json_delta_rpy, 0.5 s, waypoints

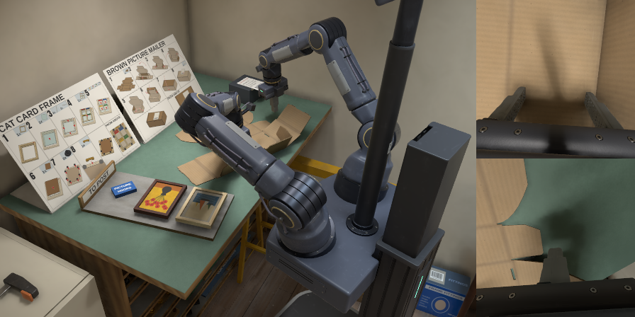R 553 -321 945, -3 -13 -99, -18 -97 14, 0. L 495 -68 897, -5 -26 -96, -98 18 0, 90. Base. Camera -393 897 1803, 56 -59 -58, -73 -68 0

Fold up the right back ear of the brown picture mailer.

{"right": {"position": {"x": 1.0, "y": 2.0, "z": -52.0}, "rotation": {"roll": -0.1, "pitch": -0.1, "yaw": 0.0}}, "left": {"position": {"x": -0.5, "y": -0.1, "z": -10.7}, "rotation": {"roll": 0.0, "pitch": 0.0, "yaw": -0.1}}}
